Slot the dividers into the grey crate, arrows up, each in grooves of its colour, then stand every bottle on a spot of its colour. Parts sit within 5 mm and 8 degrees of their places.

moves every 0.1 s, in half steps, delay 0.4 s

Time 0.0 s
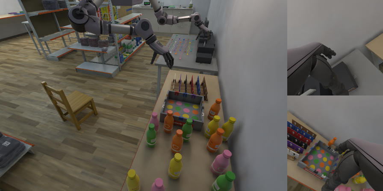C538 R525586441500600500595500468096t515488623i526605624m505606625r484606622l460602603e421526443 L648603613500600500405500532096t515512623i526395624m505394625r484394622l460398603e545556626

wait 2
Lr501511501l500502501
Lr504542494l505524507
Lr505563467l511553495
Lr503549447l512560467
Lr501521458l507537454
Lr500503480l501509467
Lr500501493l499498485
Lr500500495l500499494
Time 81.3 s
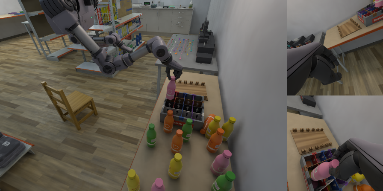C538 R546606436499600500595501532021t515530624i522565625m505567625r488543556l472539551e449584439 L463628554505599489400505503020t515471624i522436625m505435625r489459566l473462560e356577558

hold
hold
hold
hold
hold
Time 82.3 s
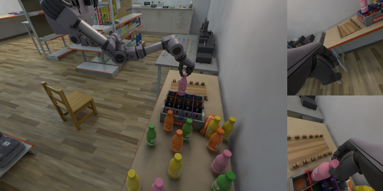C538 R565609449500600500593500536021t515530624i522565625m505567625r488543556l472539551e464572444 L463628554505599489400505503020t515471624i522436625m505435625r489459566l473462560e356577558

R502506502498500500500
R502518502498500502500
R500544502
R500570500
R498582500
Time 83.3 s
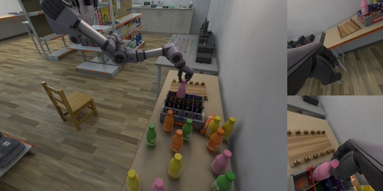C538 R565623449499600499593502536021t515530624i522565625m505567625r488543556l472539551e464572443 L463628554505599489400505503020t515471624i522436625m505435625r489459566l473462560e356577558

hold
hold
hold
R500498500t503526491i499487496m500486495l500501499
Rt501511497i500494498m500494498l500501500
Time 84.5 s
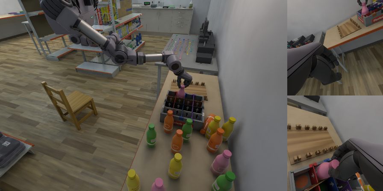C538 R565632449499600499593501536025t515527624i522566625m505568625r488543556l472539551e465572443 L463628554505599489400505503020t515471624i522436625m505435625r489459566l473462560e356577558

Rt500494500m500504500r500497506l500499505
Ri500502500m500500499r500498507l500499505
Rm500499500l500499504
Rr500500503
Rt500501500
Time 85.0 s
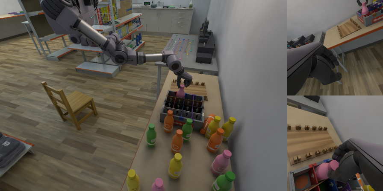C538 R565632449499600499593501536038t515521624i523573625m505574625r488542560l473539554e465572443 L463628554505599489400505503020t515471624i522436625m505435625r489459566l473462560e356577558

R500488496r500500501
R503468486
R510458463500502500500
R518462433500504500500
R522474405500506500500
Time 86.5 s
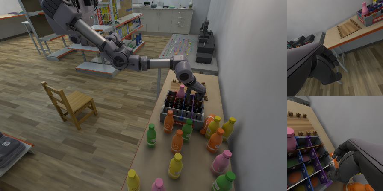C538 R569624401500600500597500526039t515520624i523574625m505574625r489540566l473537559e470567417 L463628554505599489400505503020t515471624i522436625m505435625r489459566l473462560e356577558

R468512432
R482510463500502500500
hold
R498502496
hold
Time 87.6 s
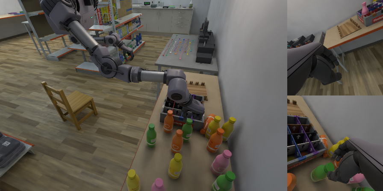C538 R558626371500600500598500520039t515520624i523574625m505574625r489540566l473537559e461568397 L463628554505599489400505503020t515471624i522436625m505435625r489459566l473462560e356577558

Rt500504500i500495500m500495500
Rt500504500i500495500m500495500
Rt500504500i500495500m500499500
Rt501505499i500498500m500497499
Rt502517495i499493497m500491496r500500498l500500498
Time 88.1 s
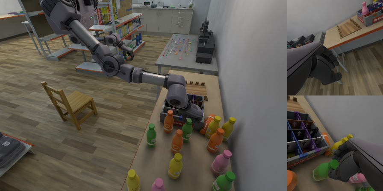C538 R558634371500600500598500520029t515525624i522569625m505568625r489540566l473537559e464566398 L463628554505599489400505503020t515471624i522436625m505435625r489459566l473462560e356577558

Rt503528490i499487495m500486494r500500497
Rt502522493i499489496m500488495r500500497l500500497
R500498500i499488497m500488495r500500497
R500486500r500500497l500500498
R500470502i499489497r500500497l500500498
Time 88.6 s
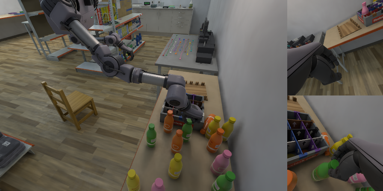C538 R558634371500600500598500520023t515527624i522565625m505566626r489540565l473537559e464566398 L463628554505599489400505503020t515471624i522436625m505435625r489459566l473462560e356577558

R503440512t502523492i499488496m500487495r500500497l500500498
R503414524t503525491i499487496m500486495r500501497l500501498
R503404548t503528490i499486495m500485494l500501498
R504408570t504531488i499484495m500483493r500501498l500501498
R506422594r500501499
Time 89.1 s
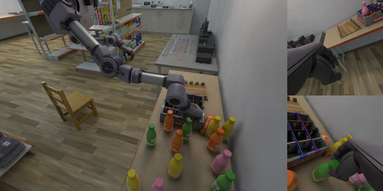C538 R557631371500600500598500520022t515528624i522564625m505565625r489540560l473537555e462567398 L463628554505599489400505503020t515471624i522436625m505435625r489459566l473462560e356577558

R506438606r500501499l500501499
R505454614m500484493r500501499
R505466620
R505478622
R507484622
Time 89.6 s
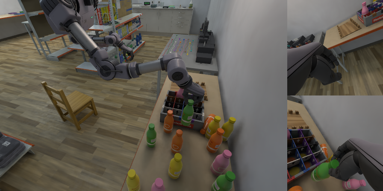C538 R558609385501600500598499520021t514528624i522564625m505565625r488542557l473539552e458573402 L463628554505599489400505503020t515471624i522436625m505435625r489459566l473462560e356577558

R507490618
R506496604
R503510578
R503518546
R501514518
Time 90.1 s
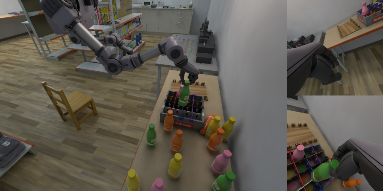C538 R559601417501600500598500520021t514528624i522564625m505565625r488543556l472539551e460577424 L463628554505599489400505503020t515471624i522436625m505435625r489459566l473462560e356577558

hold
hold
hold
R502516500502500502500
R504538500504500502500
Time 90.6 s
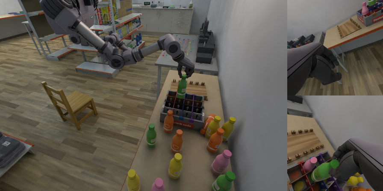C538 R560603434500600500598500520021t514528624i522564625m505565626r488543556l472539551e460576439 L463628554505599489400505503020t515471624i522436625m505435625r489459566l473462560e356577558

R504566498
R502584500
R500596500
R500596500
R500572500
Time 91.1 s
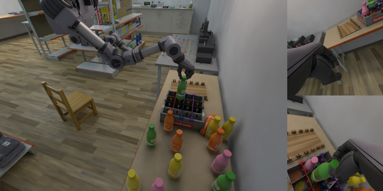C538 R561608434499600501598500520021t514528624i522564625m505565626r488543556l472539551e460577438 L463628554505599489400505503020t515471624i522436625m505435625r489459566l473462560e356577558

R500544500
R500516500
R500504500
hold
hold
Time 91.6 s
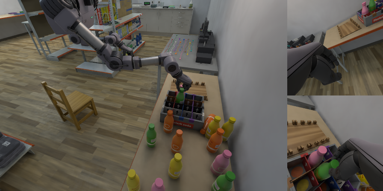C538 R561631434499600502598501520021t514528624i522564625m505565626r488543556l472539551e458578436 L463628554505599489400505503020t515471624i522436625m505435625r489459566l473462560e356577558

R500500500t502516495i499492497m500492497
R500496500t500499500i500499500m500499500
Ri500501500m500501500
hold
Rt500501500i500501500m500501500
Rt500500499i500501500m500501500
Rt500496500i501505500m500505500
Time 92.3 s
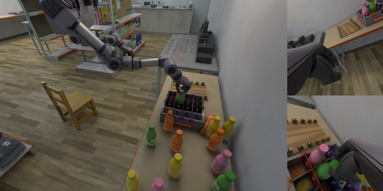C538 R561632434499600502598500520023t514527624i522564625m505565626r488543556l472539551e458578436 L463628554505599489400505503020t515471624i522436625m505435625r489459566l473462560e356577558

Rt501492500i501509500m500508500r500498505l500499504
Rt501494500i501507499m500506499r500499505
Rt501497500i500503500m500502499r500500506l500499505
R500496498t500501500r500499506l500499504
R496478492t500501500l500499503
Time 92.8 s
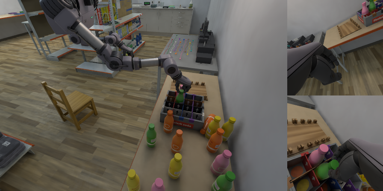C538 R561632434500600502598500520028t514525624i522567626m505569626r488543556l472539551e458578436 L463628554505599489400505503020t515471624i522436625m505435625r489459566l473462560e356577558

R489460483r500499503l500500502
R478460459
R464470432l500500501
R451484411
R444496399498500500500
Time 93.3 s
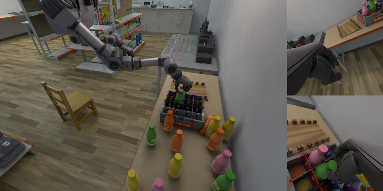C538 R561630434500600502598500520039t515520624i523574626m505574625r489540565l473538558e458579436 L463628554505599489400505503020t515471624i522436625m505435625r489459566l473462560e356577558

R442502393
R444504395
R446506397
R446508403
R460510426498500500500
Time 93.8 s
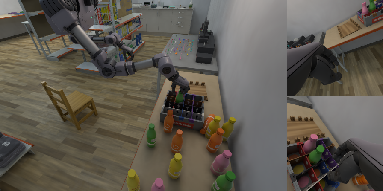C538 R550623415500600501598500520039t515520624i523574626m505574625r489540566l473538560e448585423 L463628554505599489400505503020t515471624i522436625m505435625r489459566l473462560e356577558

R473512452
R489510477
hold
hold
hold
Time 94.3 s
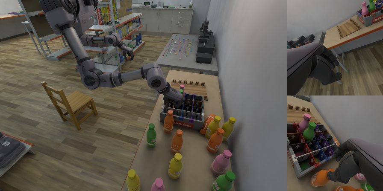C538 R537625391500600500598500520039t515520624i523574626m505574625r489540566l473538560e435586400 L463628553505599489400505503020t515471624i522436625m505435625r489459566l473462560e356577558

hold
hold
R498512500
R496524500t500501500i500497500m500499500
R496536500t500505500i499494500m500495500
R500536500i499494499
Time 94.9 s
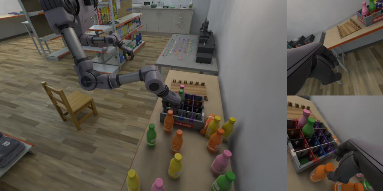C538 R535626387500600500598500520039t515520624i523574626m505574625r489540566l473538560e433585397 L463628554505599489400505503020t515471624i522436625m505435625r489459566l473462560e356577558

R500524500t500504500i499494499m500495500
Rt500504500i499495500m500495500
Rm500495500
Rt500504500i500501500m500495500
Rt500506499i500497499m500498499
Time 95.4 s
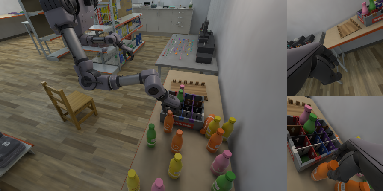C538 R534633387500600500598500520031t515523624i522568625m505570625r489540566l473538560e433586399 L463628554505599489400505503020t515471624i522436625m505435625r489459566l473462560e356577558

Rt502518494i499491497m500493496r500500498l500500498
Rt503527490i499486496m500488494r500500497
Rm500487495r500500497l500500497
R502498500t502526491i499485496m500486495r500500497
R502490500t502527490i499485495r500500497l500500498
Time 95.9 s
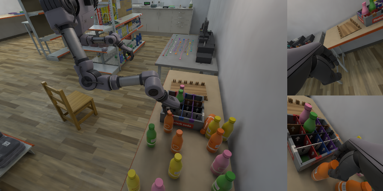C538 R535634387500600500598500520024t515526625i522565625m505566626r489540566l473538560e432586399 L463628554505599489400505503020t515471624i522436625m505435625r489459566l473462560e356577558

R502478500m500485494r500500497l500500498
R502452502t504530488i499485494m500484493r500500497l500500498
R504428504r500501497l500500498
R511402511l500501498
R517392523r500501498l500501498
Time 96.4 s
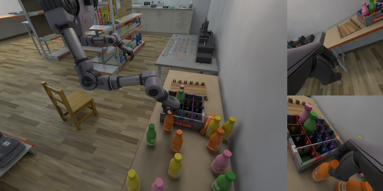C538 R534633387500600500598500520021t515528624i522564625m505566625r489540561l473538556e433586399 L463628554505599489400505503020t515471624i522436625m505435625r489459566l473462560e356577558

R526396541
R535412558
R549442575r500502499l500501499
R557470587
R558490593
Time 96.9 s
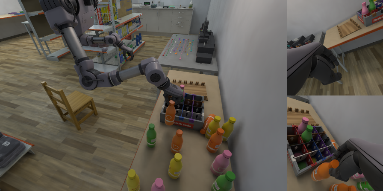C538 R536614390500600500598500520021t514528624i522563625m505566625r488541557l473538553e435584397 L463628554505599489400505503020t515471624i522436625m505435625r489459566l473462560e356577558

R555502589
R542510568
R527514545
R513510519
hold
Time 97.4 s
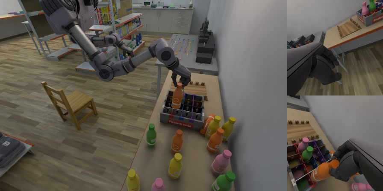C538 R547601407500600500598500520021t514528624i522564625m505566625r488543556l472539551e452582417 L463628554505599489400505503020t515471624i522436625m505435625r489459566l473462560e356577558

hold
hold
hold
hold
R502516500
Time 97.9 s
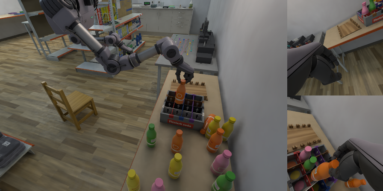C538 R555603420500600500598500520021t514528624i522564625m505566625r488543556l472539551e457579427 L463628554505599489400505503020t515471624i522436625m505435625r489459566l473462560e356577558

R504538502500500502500
R502568502
R502584500
R500598500
R500594500
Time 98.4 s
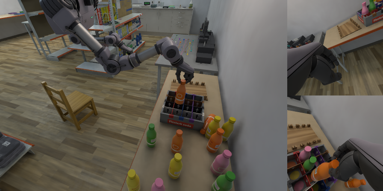C538 R556604420500600500598500520021t514528624i522564625m505566625r488543556l472539551e457580427 L463628554505599489400505503020t515471624i522436625m505435625r489459566l473462560e356577558

R500570500
R500544500t505530489l500501499
R502518500
hold
R500502500
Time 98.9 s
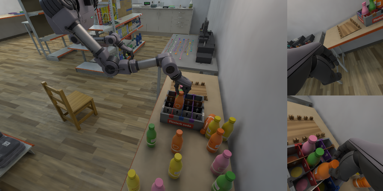C538 R556627420498600500598502520021t514528624i522564625m505566625r488543556l472539551e454581427 L463628554505599489400505503020t515471624i522436625m505435625r489459566l473462560e356577558

hold
Rt503523492i499488496m500488495
R498498500t501508498i500496499m500496499
R498496500t500499500i500501500m500501500
R500496500
Ri500501500m500501500
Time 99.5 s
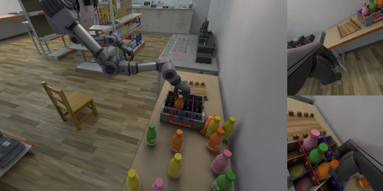C538 R556633420499600500598501520021t515528624i522564625m505565625r488543556l472540550e454581427 L463628554505599489400505503020t515471624i522436625m505435625r489459566l473462560e356577558

Rt500500499
Rt500498500i500503500m500503500
Rt500493500i501507500m500507500r500499503l500499502
Ri501508500r500497506l501498505
Rt500496500i500505500r500497507l501498506
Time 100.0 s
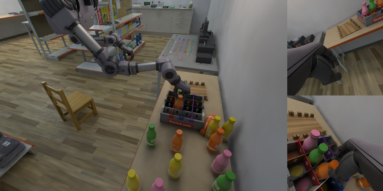C538 R556632420499600500598501520025t515526624i522566625m505567625r488543556l472540550e454582427 L463628554505599489400505503020t515471624i522436625m505435625r489459566l473462560e356577558

R500496498m500501500r500498506l500498505
R498474496r500500504l500499504
R491454490500496500500r500500503
R474456469500488500500
R453474443500480500500
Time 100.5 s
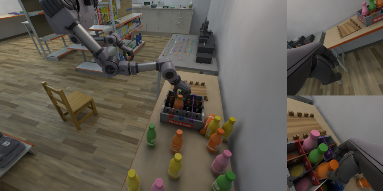C538 R556632420499600500598501520039t515520624i523574625m505574626r489540562l473538556e454582427 L463628554505599489400505503020t515471624i522436625m505435625r489459566l473462560e356577558

R431490416500472500500
R418496403500466500500
R412500395502462500500
R407502391502462502500
R410504393502464502500
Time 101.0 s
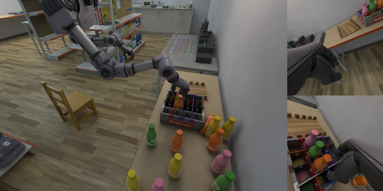C538 R549623412500600499595501530039t515519624i523574625m505574626r489540566l473537559e450584421 L463628554505599489400505503020t515471624i522436625m505435625r489459566l473462560e356577558

R412504393502462500500
R414506395502464500500
R416508399502466500500
R433510420502472500500
R452512441500480500500
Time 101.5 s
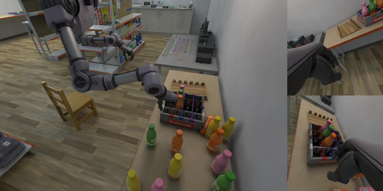C538 R525624384500600499580501560039t515519624i523574625m505574626r489540566l473537559e431581387 L463628554505599489400505503020t515471624i522436625m505435625r489459566l473462560e356577558

R474510469
R491504490
hold
hold
R500512498
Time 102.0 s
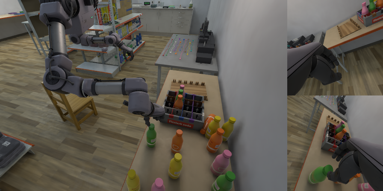C538 R508626364500600500563500578039t515519624i523574625m505574626r489540566l473537559e419566365 L463628554505599489400505503020t515471624i522436625m505435625r489459566l473462560e356577558

R500524498t500501500i500499500m500498500
R500534500t500505500i500495500m500494500
R500536500
R500524500500498500500i500495500m500494500
R500508500t500503500i500495500m500494500
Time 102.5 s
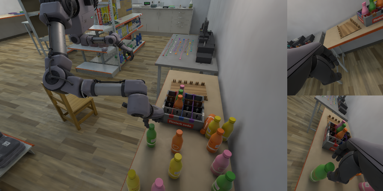C538 R508628363500600500563500578039t515519624i523574625m505574626r489540566l473537559e418566365 L463628554505599489400505503020t515471624i522436625m505435625r489459566l473462560e356577558

Rt500503500i500495500m500494500
Rt500503500i500495500m500494499
Rt500499500i500495500m500500499
Rt500506499i500498499m500496498
Rt502520494i499493497m500491496r500500498l500501498
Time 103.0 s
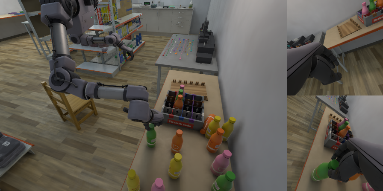C538 R508634363500600500562500578026t515525624i522566625m505566626r489540566l473537559e421569368 L463628554505599489400505503020t515471624i522436625m505435625r489459566l473462560e356577558

Rt503530490i499489496m500486495r500500497l500500497
Rt502523493i499490497m500488496r500500497
R500490500t502522493i499489497m500488495r500500497l500500498
R502476502t502523493m500487495r500500497l500500498
R507448510t502525492i499488496m500486494r500500497l500500498
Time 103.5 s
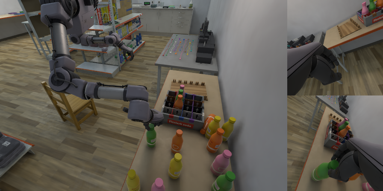C538 R508634363500600500562500578022t515526624i522564625m505564625r489540565l473538558e420569368 L463628554505599489400505503020t515471624i522436625m505435625r489459566l473462560e356577558

R515424519t502527491i499487496m500485494r500500497l500501498
R529412542t503530489i499485495m500484493r500501497l500501498
R542414568t503530488l500501498
R555426591r500501498l500501498
R560448603r500501498
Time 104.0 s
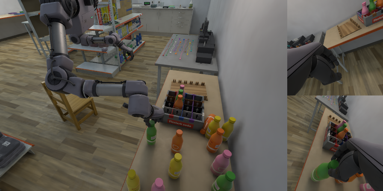C538 R508626365500600500562500578021t515527624i522563625m505564626r489540560l473538554e419567366 L463628554505599489400505503020t515471624i522436625m505435625r489459566l473462560e356577558

R562466607
R565478608
R564486606
R560494599
R542508572
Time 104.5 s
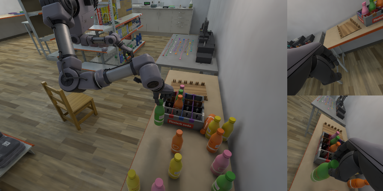C538 R521608385500600500562500578021t515527624i522563625m505564626r488542556l472539551e427571372 L463628554505599489400505503020t515471624i522436625m505435625r489459566l473462560e356577558

R525518543
R509514517
R504504506
hold
hold
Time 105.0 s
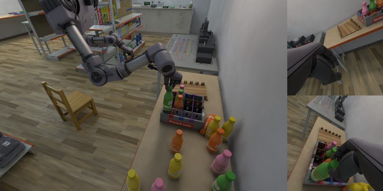C538 R535608409500600500562500578021t515527624i522563625m505564626r488542556l472539551e446581400 L463628554505599489400505503020t515471624i522436625m505435625r489459566l473462560e356577558

R500506498500500496500
R500518498500500494500
R500544500
R500570500
R500582500
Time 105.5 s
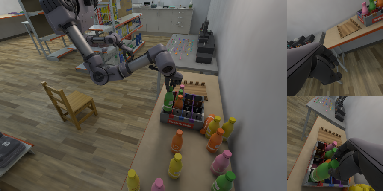C538 R536609410500600500562500578021t515527624i522563625m505564626r488542556l472539551e447581403 L463628554505599489400505503020t515471624i522436625m505435625r489459566l473462560e356577558

R500580500
R500562500500500498500
R500540500
R500518498
hold
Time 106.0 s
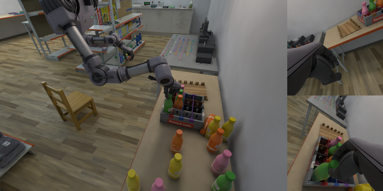C538 R536625410502600500562499578021t515527624i522563625m505564626r488542556l472539551e444583405 L463628554505599489400505503020t515471624i522436625m505435625r489459566l473462560e356577558

R500500500
hold
Rt503523493i499488496m500487494r500501500l500501500
R500498500t501508498i500496499m500495498
R500496500t500499500i500501500m500501500r500499500l500499500
R500496500r500499500l500499500
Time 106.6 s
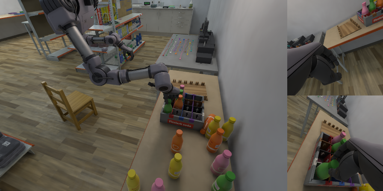C538 R536633410503600500562498578021t515528624i522563625m505564626r488542556l472539551e443584406 L463628554505599489400505503020t515471624i522436625m505435625r489459566l473462560e356577558

Ri500501500m500501500
Rt500500499i500501500
Rt500498500i500503500m500502500
Rt500494500i501506500m500507499r500499503l500499502
Rt500493501i501507500m500510499r500499505l500499505
Rt500496500m500506499r500500507
R500496500t500499500m500502500r500499506l500499505
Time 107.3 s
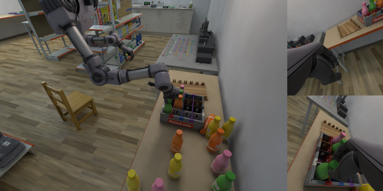C538 R536632410503600500562498578026t515525624i522566626m505566626r488542556l472539551e443584406 L463628554505599489400505503020t515471624i522436625m505435625r489459566l473462560e356577558

R500476498500502500500m500499500r500499505
R501456490500504500500t500501500l500500503
R504456464500510500500
R506470434500516502500
R508488401500524502500
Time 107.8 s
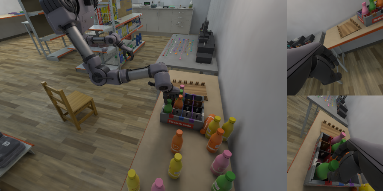C538 R536632410503600500562498578040t515519624i523573626m505575625r489541563l473538557e443584406 L463628554505599489400505503020t515471624i522436625m505435625r489459566l473462560e356577558

R511498377500532502500
R510502369500536502500
R512502365500536502500
R512504365500536500500
R511506375500534500500
